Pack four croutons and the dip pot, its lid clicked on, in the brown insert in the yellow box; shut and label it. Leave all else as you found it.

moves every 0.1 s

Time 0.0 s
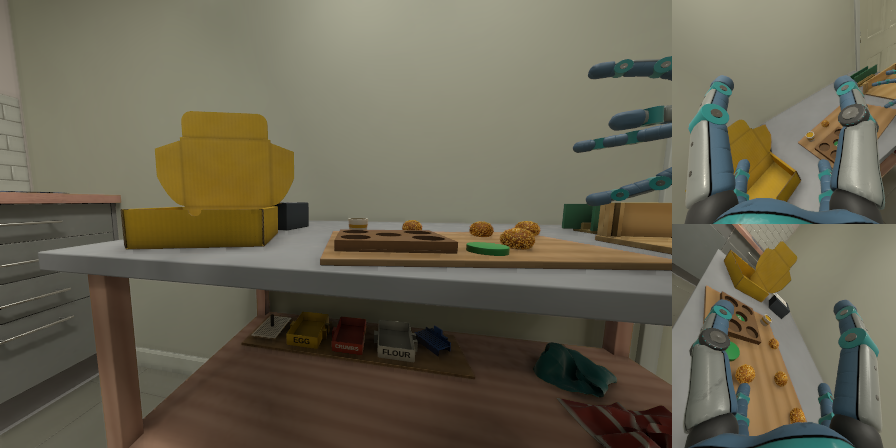C506 R577480315421507561561497579126t500427623i572500623m500572623r428500623e632530236 L460430309560506579574458447126t500573623i573500623m500427623r427500623e371473266 E491506

R500499499 L500499499
R500497499 L500497499
R500494499e501495499 L500494499e500496499
R500489499e501490498 L500489498e500491498
R500485499e500486497 L501485498e500487497
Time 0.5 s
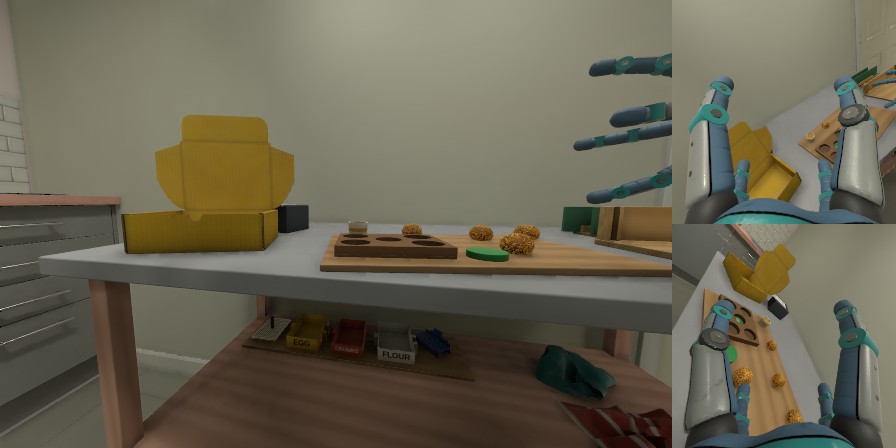C506 R576480315421507561561496579126t500427623i572500623m500572623r428500623e632531236 L460430308560506579574458447126t500573623i573500623m500427623r427500623e372473265 E491506

R501482499e500482497 L501482498e500484496
R501479499501500500500e501479497 L500478499501500500500e500481496
R500475499e503476500 L500474499e501479497
R499473499e504475502 L500473499e502477498
R500476500e502477501 L500476499e501479497
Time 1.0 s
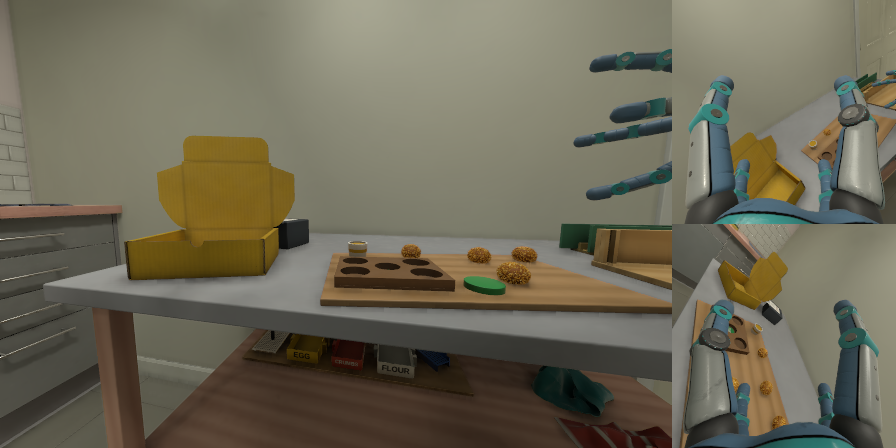C506 R576478315421507561561496579126t500427623i572500623m500572623r428500623e633530236 L460428308560506579574458447126t500573623i573500623m500427623r427500623e372473264 E491506

R500479500e500480499 L500479499e500481497
R500479499e500480499 L500480499e500481497
R500479499e500480499 L500479500e501481497
R500479499e501479499 L500479500e501480497
R500479499e501480499 L500479499e501481497
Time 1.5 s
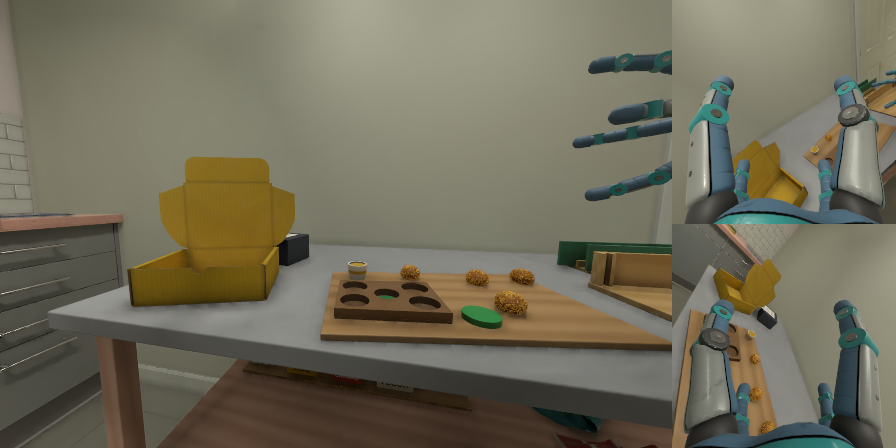C506 R576479315421507561561496579126t500427623i572500623m500572623r428500623e634529236 L460429308561506579574458447126t500573623i573500623m500427623r427500623e373474262 E491506

R500480499e500481499 L500480499e501482498
R500481500e499481499 L500481500e500482498
R500479500e500480499 L500479500e500481497
R500479499e500479499 L500479499e500480498
R500480499e500480499 L500480499e500481498
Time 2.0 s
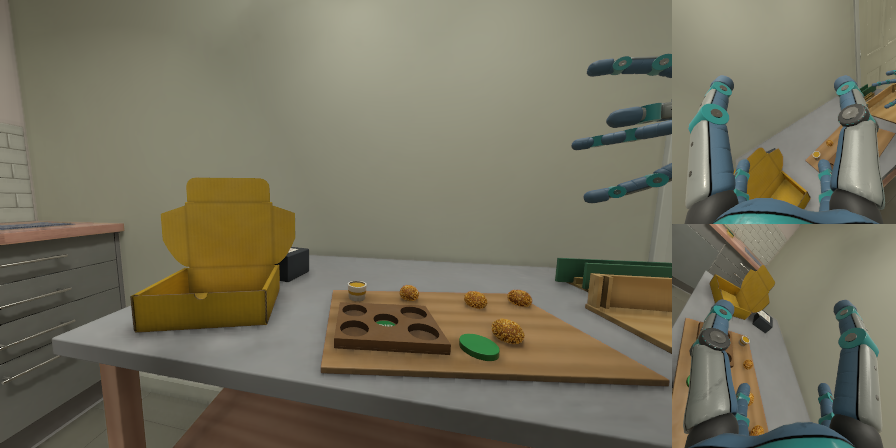C506 R576480316421507561561496579126t500427623i572500623m500572623r428500623e634530235 L460429309560506579574458447126t500573623i573500623m500427623r427500623e373475261 E491506

R500480500e500481499 L500481499e500482498
R500479500e500480500 L500479500e501481499
R500480500e500480499 L500479500e501481499
R501479499e500480499 L500479499e500480498
R501479499e500480500 L500479499e500480498
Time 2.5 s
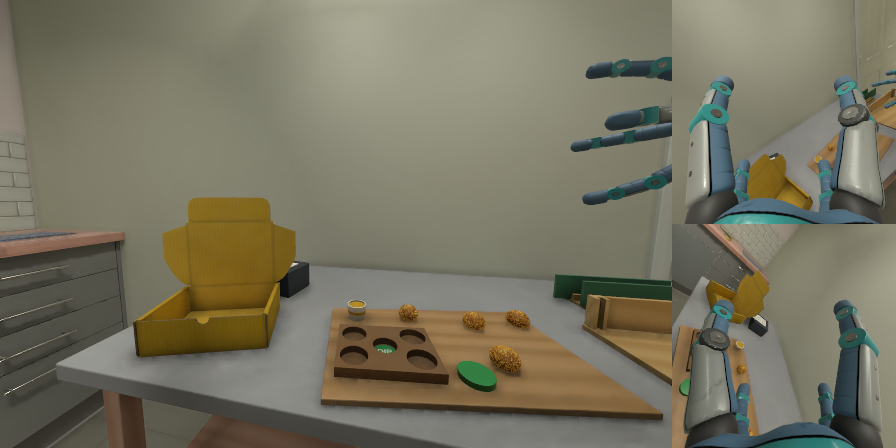C506 R577480316421507561561496579126t500427623i572500623m500572623r428500623e634530235 L460430309561506579574458447126t500573623i573500623m500427623r427500623e373475260 E491506

R500480499e500481500 L500481500e500481499
R500481500e500481500 L500481500499500500500e501483499
R500480500499500500500e500481500 L500480500e501482499
R500480499e500480499 L500479499e500481499
R500480499e500480498 L500480499e500482499
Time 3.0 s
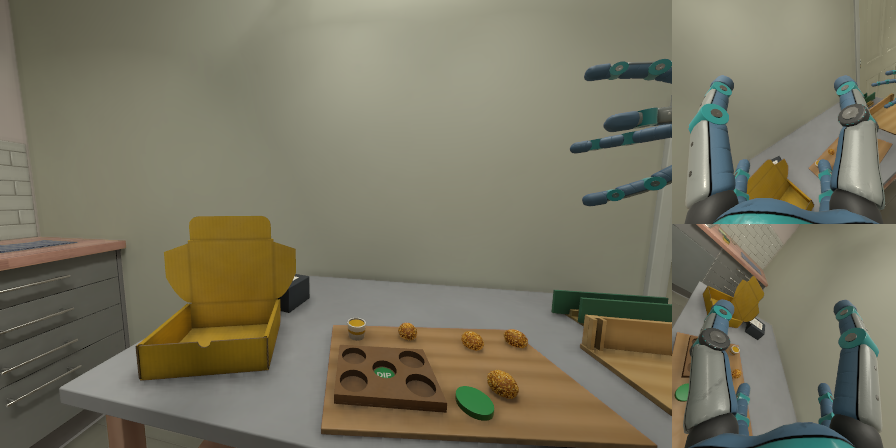C506 R576480316421507561561497579126t500427623i572500623m500572623r428500623e634530235 L460430309561506579574458447126t500573623i573500623m500427623r427500623e373476260 E491506

R500479499e500480499 L500479499e500481499
R500479500e500480499 L500479500e500481499
R500480500e500480498 L500480500e500481499
R500483499e499482497 L500484499e499484498
R500487499e498487496 L500488499e499488498
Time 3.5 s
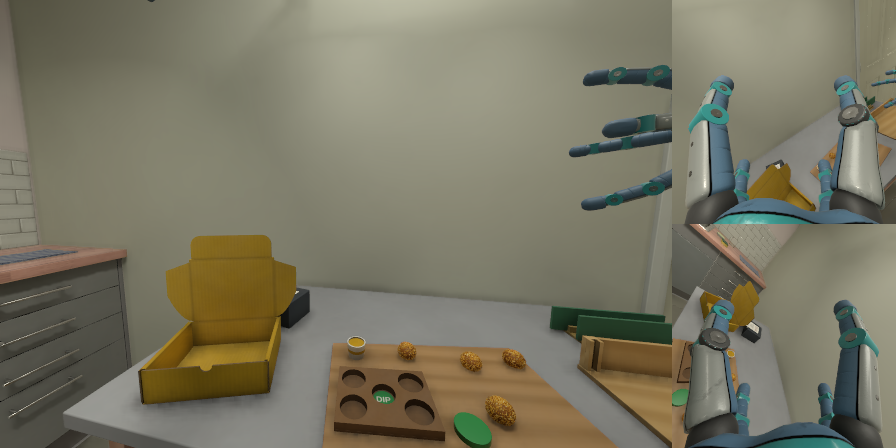C506 R576482316421507561561497579126t500427623i572500623m500572623r428500623e634530235 L459432310561506579574458447126t500573623i573500623m500427623r427500623e373477259 E491506

R500491499e499492498 L500491499e499492499
Re500496499
hold
hold
E500501
E499516
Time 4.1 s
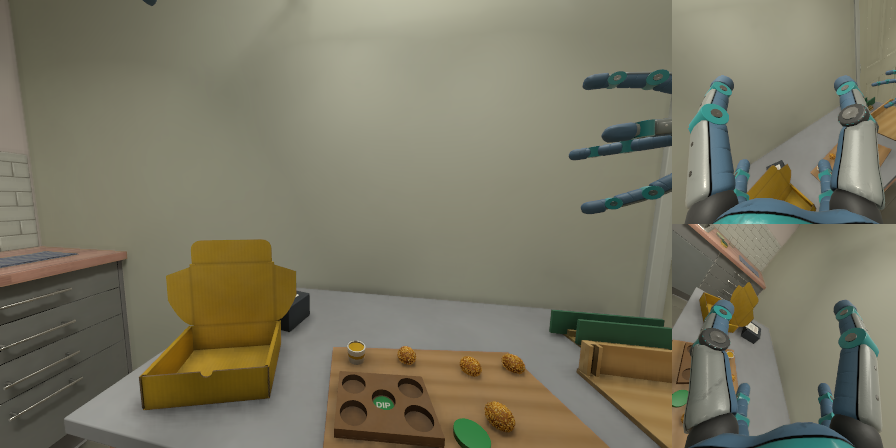C506 R576483316421507561561497579126t500427623i572500623m500572623r428500623e634529234 L459433310561506579574458447126t500573623i573500623m500427623r427500623e373476259 E491506

E497544
E494575
E493595
E493594
E495573
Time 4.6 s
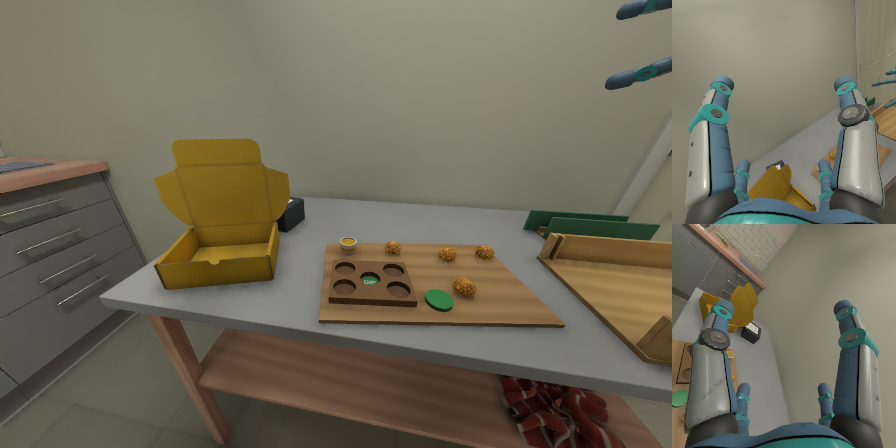C529 R574473319419507558558497581126t500427623i572500623m500572623r428500623e634520239 L457423309558506581575458449126t500573623i573500623m500427623r427500623e372467256 E489530

hold
hold
hold
hold
hold
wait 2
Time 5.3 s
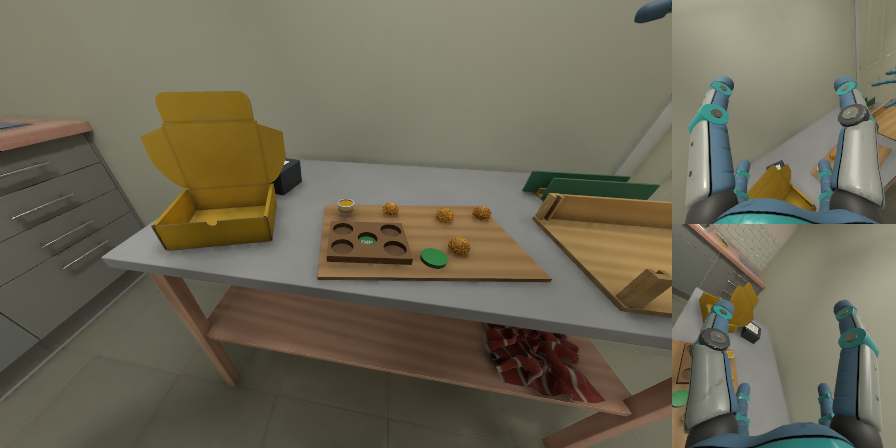C535 R573470321419507558558497582126t500427623i572500623m500572623r428500623e634517240 L456421309557506582576458450126t500573623i573500623m500427623r427500623e372464256 E488535

B501500497
B504500487
B509500471
L501499501 B513499456
R501500501 B517498444
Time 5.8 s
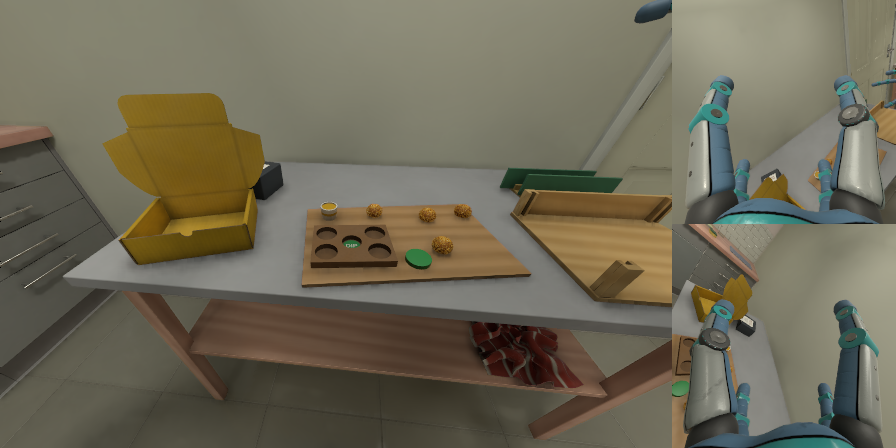C535 R573470321419507558558496582126t500427623i572500623m500572623r428500623e633517243 L457420309558506582576458450126t500573623i573500623m500427623r427500623e371464252 E488535

B520497437
R501499500 B522496435
L501499501 B522494438
B521493445
B519491456
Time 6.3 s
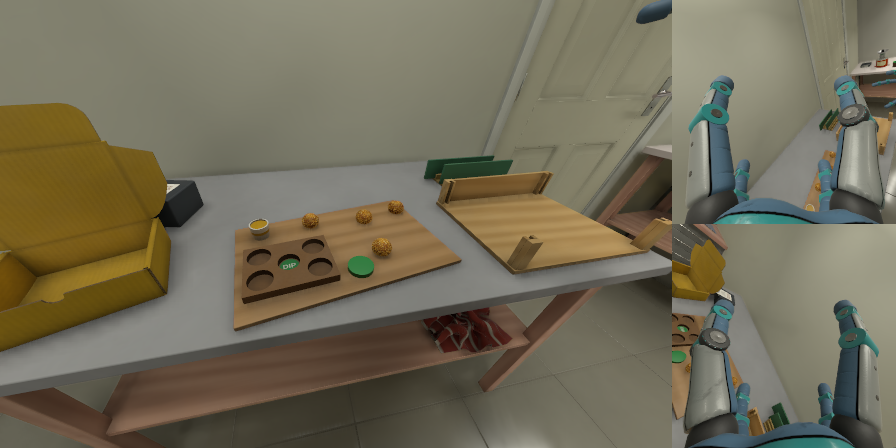C535 R573471320419507558558497582126t500427623i572500623m500572623r428500623e633517242 L457421310558506582576458450126t500573623i573500623m500427623r427500623e371464252 E488535

B516490470
R499498500 L499499498 B512488484
R498498500 L498498498 B507487495
hold
hold
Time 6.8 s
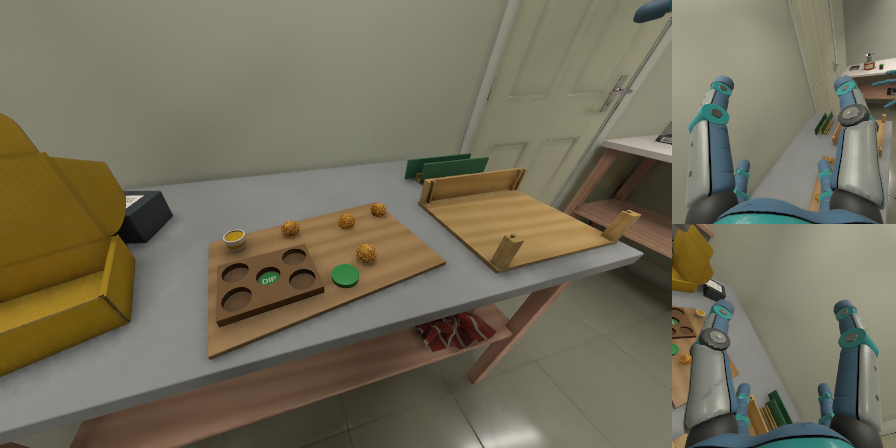C535 R573470321419507558558497582126t500427623i572500623m500572623r428500623e634517240 L456420310557506582576458450126t500573623i573500623m500427623r427500623e372464256 E488535

hold
L501499499
hold
hold
hold
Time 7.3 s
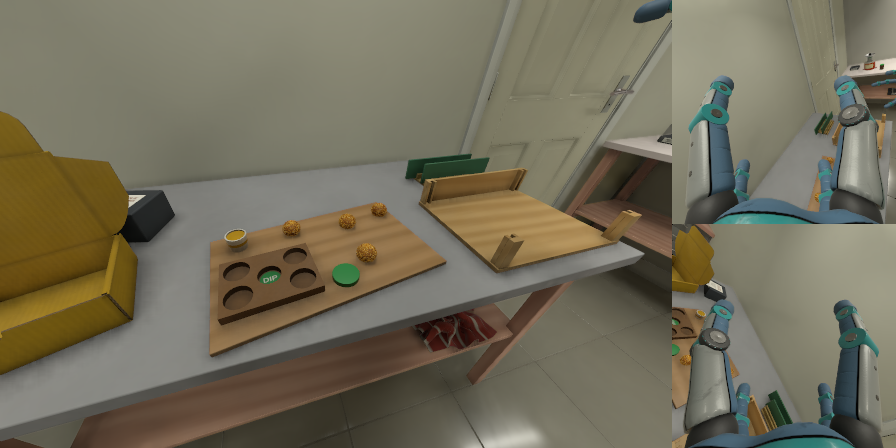C535 R573470321419507558558497582126t500427623i572500623m500572623r428500623e634517240 L456420310557506582576458450126t500573623i573500623m500427623r427500623e372464256 E488535

B500500500
E512500
E538500
E569500
E591500
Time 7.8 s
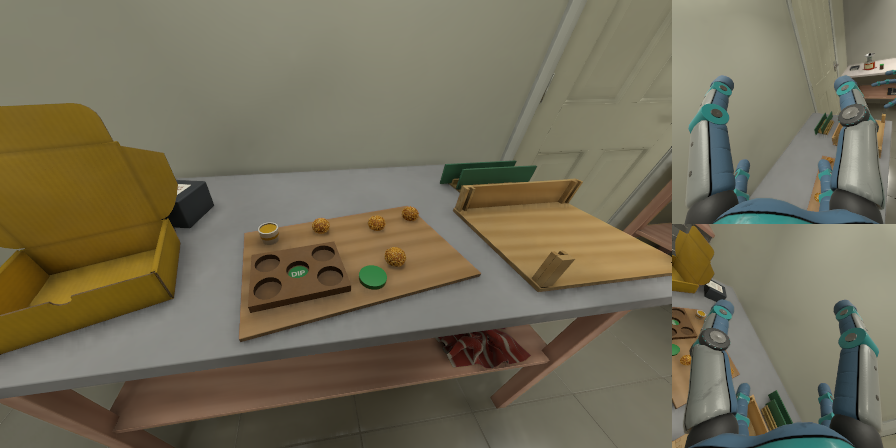C535 R589470306431507572572497570126t500427623i572500623m500572623r428500623e634517216 L472420316571506570565458437126t500573623i573500623m500427623r427500623e379464278 E499535

E594500
E576500
hold
hold
hold
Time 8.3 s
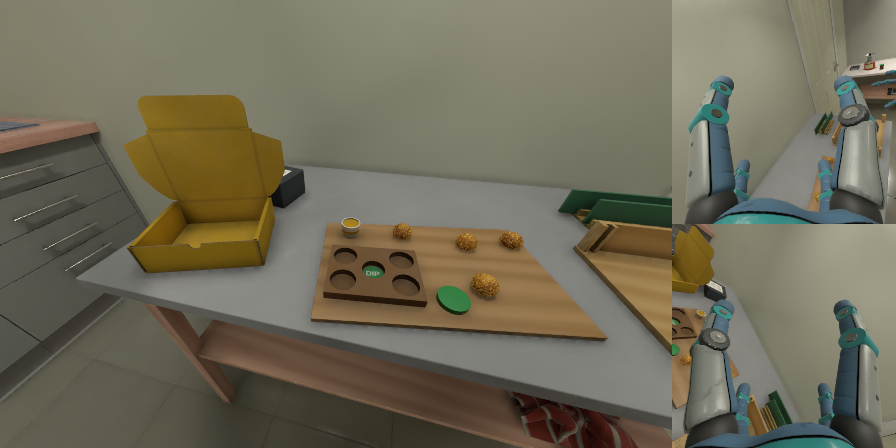C535 R608470274456507590590497544126t500427623i572500623m500572623r428500623e623517174 L501420320590506544543458420126t500573623i573500623m500427623r427500623e401464313 E517535

hold
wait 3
Rt500500499i499500499m500499499r501500499
Rt500511503m500486504r514500504
Rt500518505i498500500m500485504r515500504
Rt500518505i496500501m500485504r515500504
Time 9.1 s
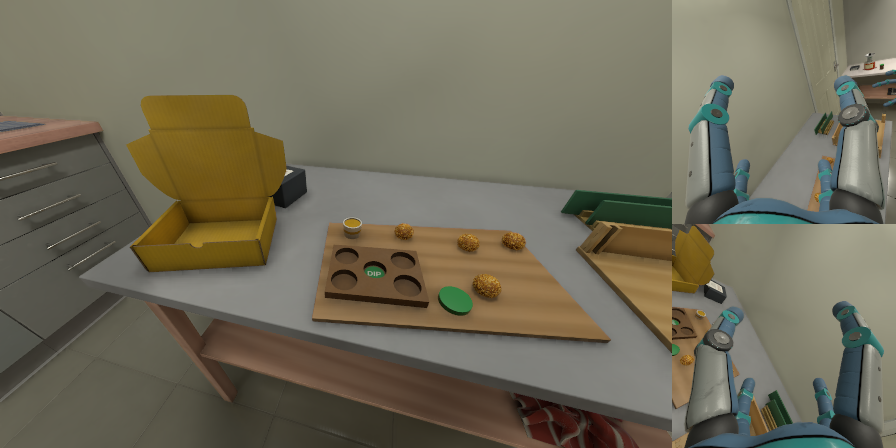C535 R609470274457507590590497544107t500440627i571500623m500561626r439500626e623517174 L501420320590506544542458420126t500573623i573500623m500427623r427500623e401464313 E517535

Rt500513502i495500500m500485502r515500502
Rt500508500i496500500m500488501r515500501
Rt500506500i496500500m500491500r515500501
Rt500506499i495500500m500493499r515500499
Rt500506499i494500500m500494499r515500499
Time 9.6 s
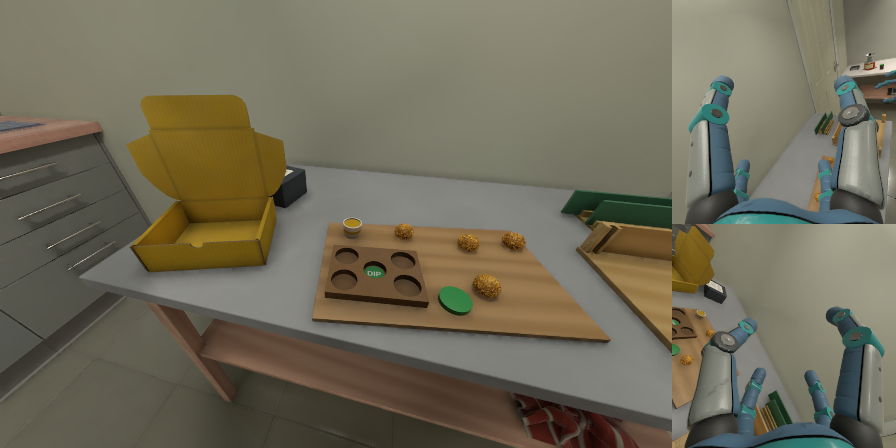C535 R609470274457507590590497544077t500454628i563500623m500545627r461500628e623517174 L501420320590506544542458420126t500573623i573500623m500427623r427500623e401464313 E517535

Rt500507498i494500500m500494499r515500498
Rt500508498i494500500m500494499r514500497
Rt500509497i496500500m500495499r514500497
Rt500507497m500495498r514500496
Rm500496498r513500495
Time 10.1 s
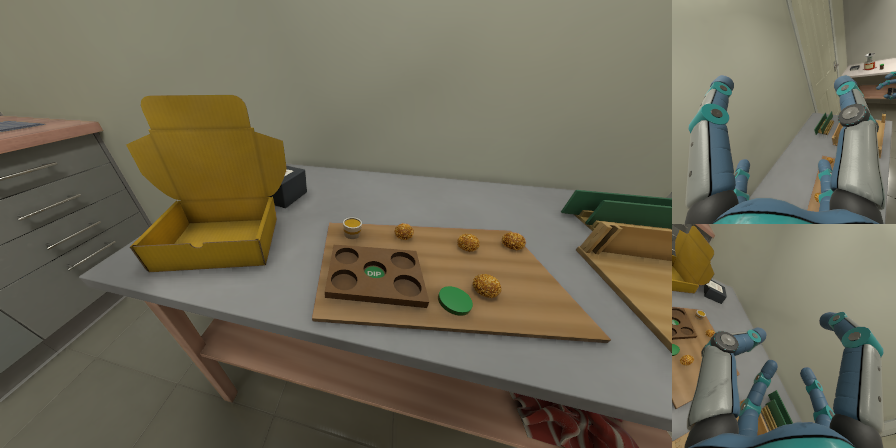C535 R609470274457507590590497544057t500466624i557500623m500537625r482500624e623517174 L501420320590506544542458420126t500573623i573500623m500427623r427500623e401464313 E517535

R500498499m500496498r513500494
Rr513500494
R499498499m500498499r512500493
Rr512500492
Rr511500492
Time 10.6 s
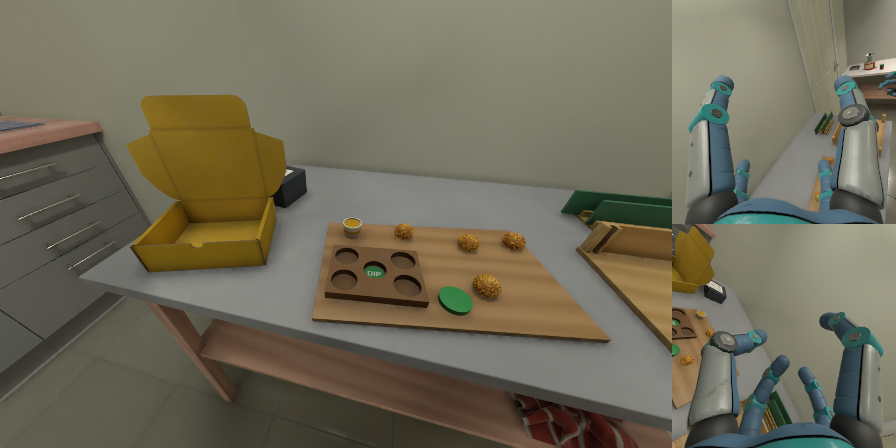C535 R608470273457507590590497544053t500467623i556500623m500533623r500500613e623517174 L501420320590506544542458420126t500573623i573500623m500427623r427500623e401464313 E517535

Rr510500491
R501501502r508500493 L501498502498500497500t500492500i491500500m500509500r509500500
R504505508498501500500r508500492 L505496506496501492500t500488500i488500500m500512500r512500500
R507512518496503500500r507500492 L509494511492503484500t500489500i489500500m500511500r511500500
R511521529495504499500r507500492 L513493516486505475500t500491499i490500499m500510499r511500499
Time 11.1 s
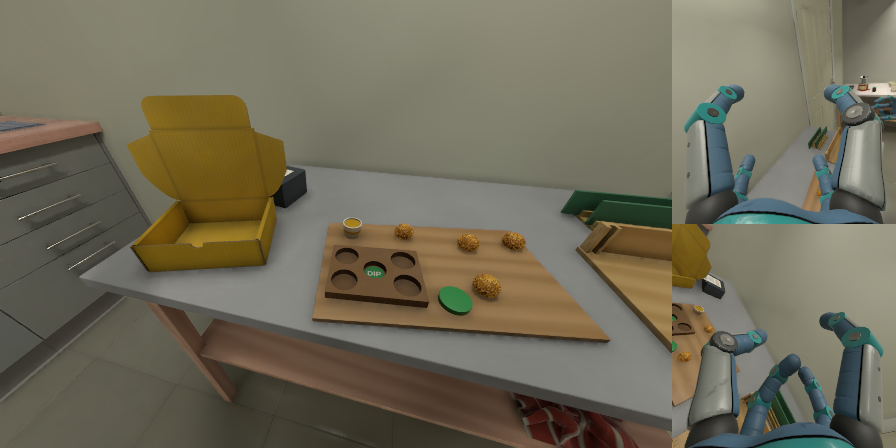C535 R611474279459511591591498541053t500467623i556500623m500533623r513500602e624516176 L504418323591494541531443424108t500561623i560500623m500440623r440500623e404470315 E517535

R511527536494504499500r506500492 L514493518482508469500t500494500i489500500m500511500r511500500
R508531539493505499500r505500493 L511494516480511466500t500495500i489500500m500511500r511500500
R502534537492506500500r503500494 L507495513480514466500t500495500i488500500m500512500r512500500
R494536534491507499500r501500495 L504496512480517467500t500493500i488500500m500512500r512500500
R486538531491507499500 L502500513479520468500t500492500i490500500m500510500r510500500
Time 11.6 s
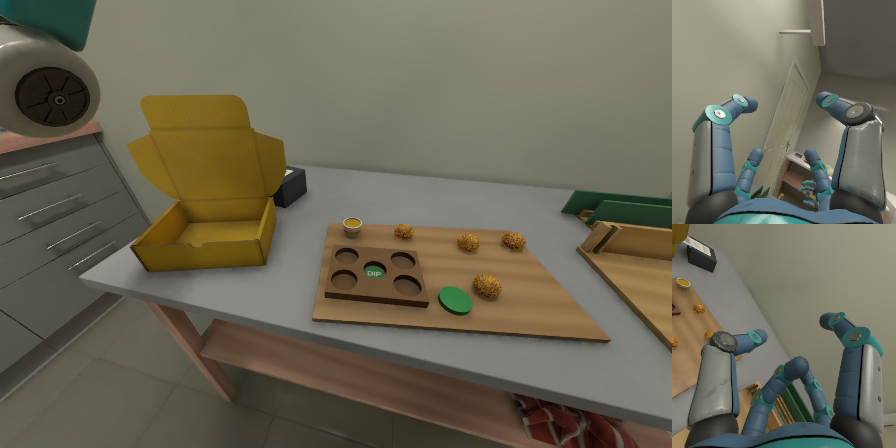C535 R613494300470525592595502531053t500467623i556500623m500533623r518500592e627515186 L509416332584452527468417454081t500551623i544500623m500456623r457500623e424500313 E517535

R482540528491508499500r500500496 L501504514478523470500t500491500i495500500m500505500r505500500
R481537522491508499500r500500496 L500506513480524474500t500491500i497500500m500503500r503500500
R482530516492507499500r500500496 L500508511482522480500t500492500i498500500m500502500
R483526512493506499500r500500496 L499509510484520484500t500497500i491500499m500509499r509500499
R484527512493506499500r500500496 L500511512483521485500i499500500m500501500r501500500e449461515
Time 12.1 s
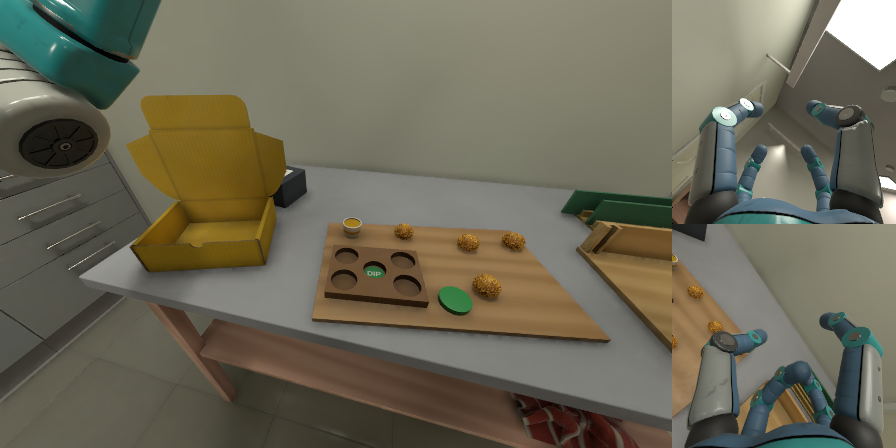C535 R604513311482540590598505518053t500467623i556500623m500533623r518500586e622522196 L509420339568429518427432507063t500540623i536500623m500464623r464500623e425508308 E517535

R482532514492508499500r500500496 L500516516479526484500t500499500
R482537516491509499500r500500496 L500521516477531484500
R485540520490510499500r500500496 L504525518474534485500
R487542524489511499500r499500497 L507528520470537486500t500499500
R488542527490511498500r499500497 L509531521467538489500
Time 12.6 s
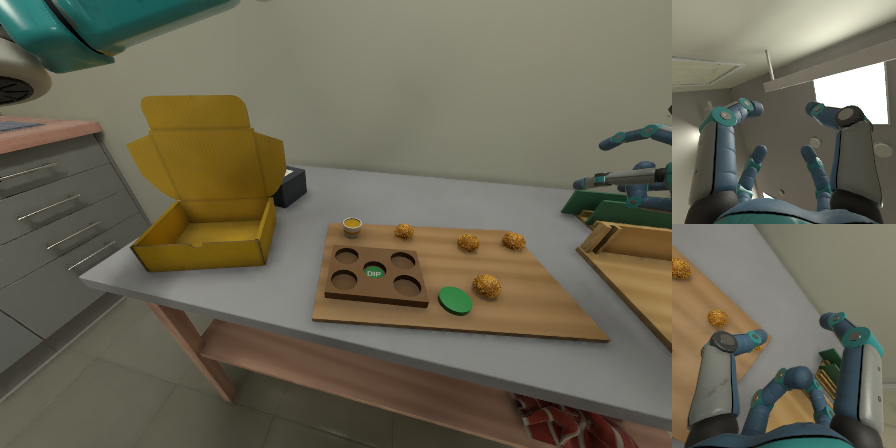C535 R596536322499556583600505498053t500467623i556500623m500533623r518500580e610532210 L511434349558420517441473576064t500539623i538500623m500462623r462500623e415494313 E517535

R489542528490511498500 L512532522466536492500
R490541526490511498500 L515534523464532494500
R491537522491510498500 L516536524462528496500
R493526515494507499500 L515538525462522498500
R496514508497504499500 L515540525462516500500
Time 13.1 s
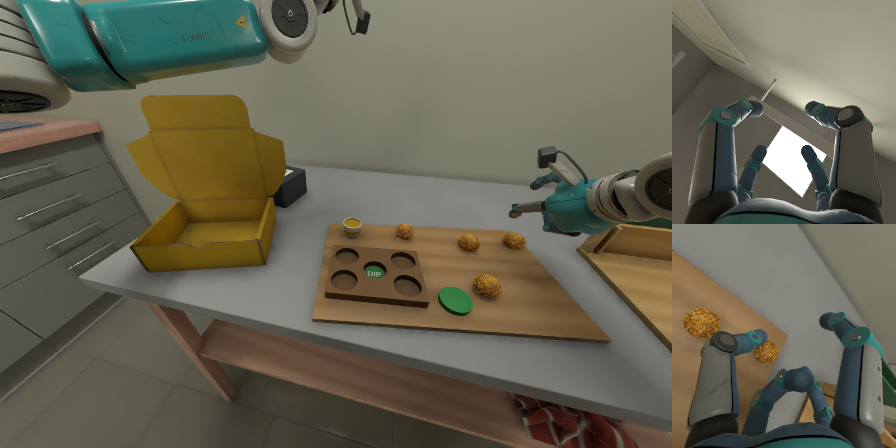C535 R592556334514567573598500480053t500467623i556500623m500533623r517500579e595536225 L520455364565434538488540591064t500539623i538500623m500462623r462500623e419496313 E517535

R498505503499502499500 L513543524463511502500
L511543522464507504500
L507543519466504504500e500505498
L504544516468501504500e496490504
L501546515468498505500e495481507
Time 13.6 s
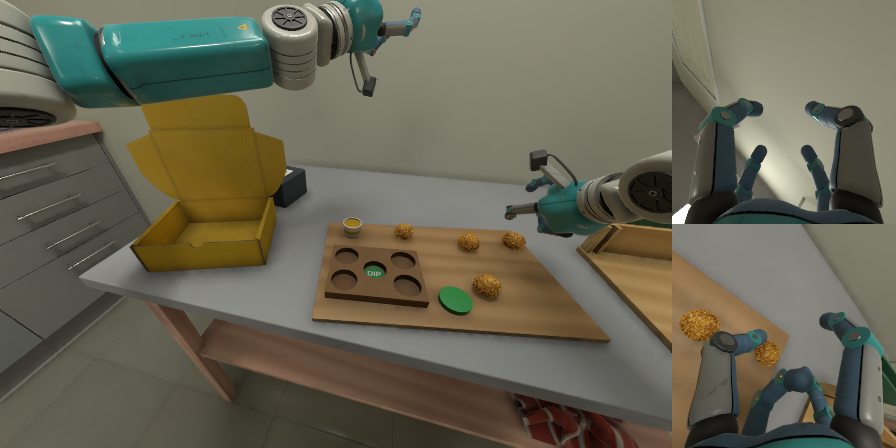C535 R592557335515568572598500479053t500467623i556500623m500533623r517500579e594536226 L525481376573473563490587549064t500539623i538500623m500462623r462500623e420499312 E517535

L497548513467496505500
L494549508467494505500
L490550505468492505500
L487549502468490504500
L484548498468488502500e500483504
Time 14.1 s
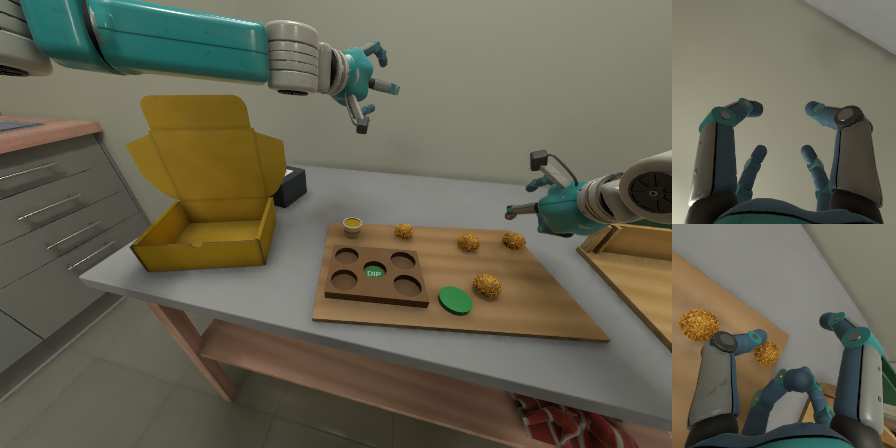C535 R592557335515568572598500479053t500467623i556500623m500533623r517500579e594536226 L520510380564522574480597488064t500539623i538500623m500462623r462500623e419488316 E517535

L481547493468486501500
L480545490468484500500
L479542486469482498500
L479538484472480497500
L483528486478483497500e501505499
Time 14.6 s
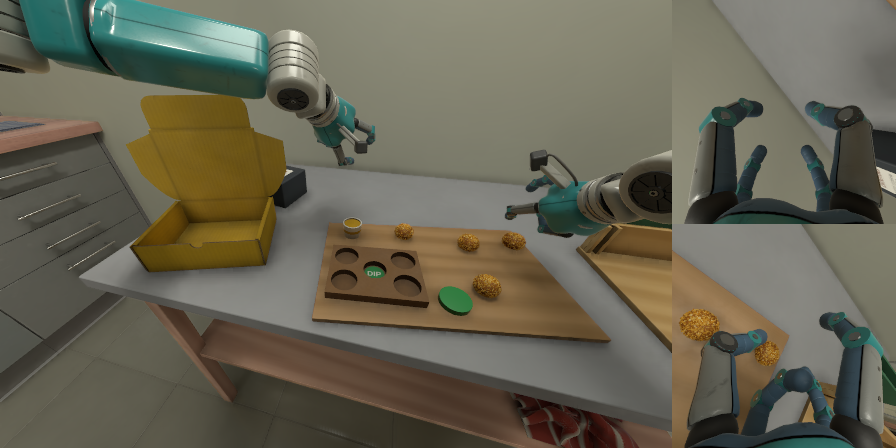C535 R592557335515568572598500479053t500467623i556500623m500533623r517500579e594536226 L509535374541561567496575434064t500539623i538500623m500462623r462500623e419488316 E517535

L489517490486488497500
L495507495493494499500
hold
L500498499500500500500
hold
R500499499
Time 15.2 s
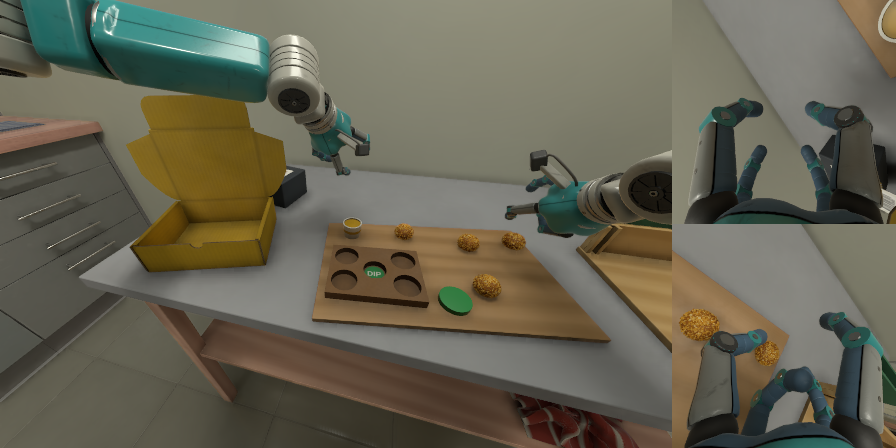C535 R592557335515568572598500479053t500467623i556500623m500533623r517500579e594536226 L506539372537567564503568427064t500539623i538500623m500462623r462500623e419489316 E517535

R500503500
R501509500e502500500
R502516501
R503522503
R501523502
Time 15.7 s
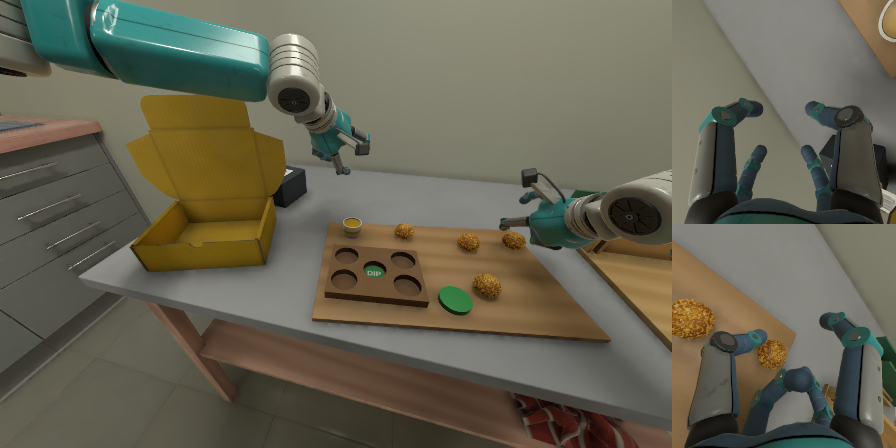C535 R593565336515568572598500479053t500467623i556500623m500533623r517500579e593537226 L506538372537567564503568427064t500539623i538500623m500462623r462500623e419488316 E517535

R501520501
R501514500
R500508499
hold
hold
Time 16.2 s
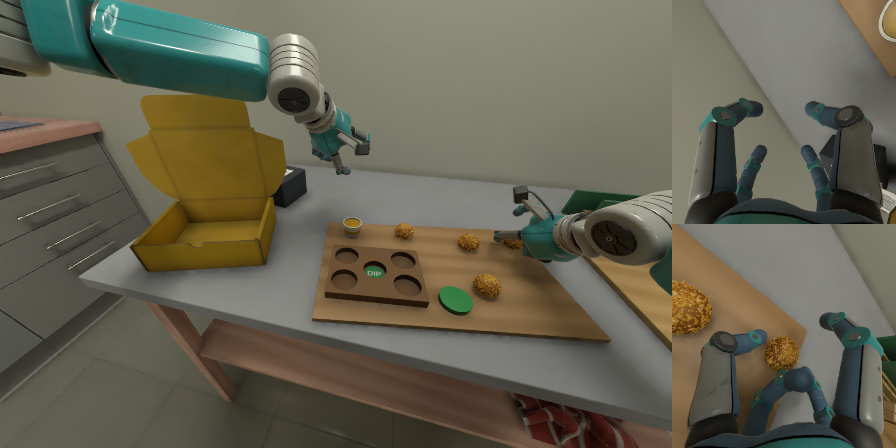C535 R594571336515568572598500479053t500467623i556500623m500533623r517500579e591538225 L506538372537567564503568427064t500539623i538500623m500462623r462500623e419488316 E517535

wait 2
Rt500507500m500493500
Rt500510500m500495501
Rt500510500m500495501
Rm500495501
Rm500495501
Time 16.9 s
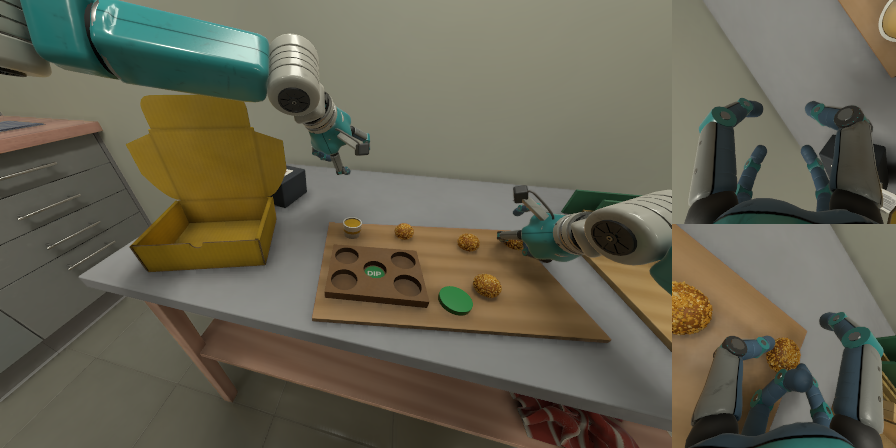C535 R594571336515568572598500479035t500478623i556500623m500527625r517500579e591538225 L506538372537567564503568427064t500539623i538500623m500462623r462500623e419488316 E517535

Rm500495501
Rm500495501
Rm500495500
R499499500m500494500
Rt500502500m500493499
